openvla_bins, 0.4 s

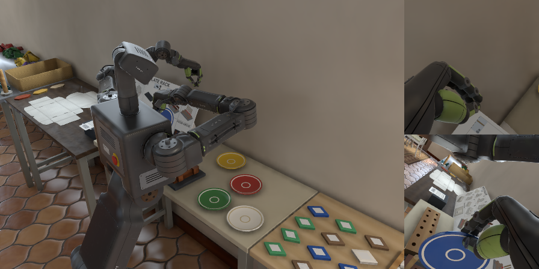R -194 -106 1661, -26 61 75, -57 -72 39, 0, tips 15 39 124, 24 52 126, 6 55 125, -10 43 56, -22 42 51. L -28 -234 1735, 21 82 53, -91 36 -20, 0, tips 15 -41 124, 24 -50 125, 6 -50 125, -10 -41 61, -21 -40 55. Base. Camera 998, -3 -87 -49

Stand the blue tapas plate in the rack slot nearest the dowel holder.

125 134 127 129 132 132 1 128 128 128 128 128 128 128 128 128 128 128 128 128 128 128 128 128 128 128 128 128 0 128 128 128 128 128 128 128 128 128 128 128 128 128 128 128 128 128 128
